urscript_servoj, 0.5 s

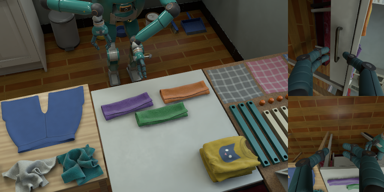R joints 128 82 -79 114 99 -86 -29, 514 -219 878, 16 0 -99, -1 100 0, 34, tips 0 -26 145, 12 25 146, -12 25 146. L joints 121 32 -111 97 -164 78 125, 663 1 729, 92 0 -39, 39 1 92, 34, tips 0 26 146, 12 -25 147, -12 -25 146. Torso joints 305. Base. Camera 1754 -337 1993, -58 18 -79, 27 96 2
servoj([2.2331, 1.4229, -1.3868, 1.9936, 1.7201, -1.5061, -0.5041]) # right
rq_move(186) # right
set_thumb([0.000, -0.026, 0.145]) # right
set_index([0.012, 0.025, 0.146]) # right
set_middle([-0.012, 0.025, 0.146]) # right
servoj([2.1143, 0.5618, -1.9440, 1.6928, -2.8536, 1.3662, 2.1763]) # left
rq_move(186) # left
set_thumb([0.000, 0.026, 0.146]) # left
set_index([0.012, -0.025, 0.147]) # left
set_middle([-0.012, -0.025, 0.146]) # left
set_torso([0.305])
set_base([0.000, 0.000, 0.0000])

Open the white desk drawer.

servoj([2.2309, 1.4225, -1.3880, 1.9937, 1.7189, -1.5039, -0.5043]) # right
set_thumb([0.000, -0.027, 0.145]) # right
set_middle([-0.012, 0.024, 0.146]) # right
servoj([2.1288, 0.4961, -2.0414, 1.5206, -2.8550, 1.2425, 2.2403]) # left
rq_move(188) # left
set_index([0.012, -0.024, 0.147]) # left
set_middle([-0.012, -0.025, 0.147]) # left
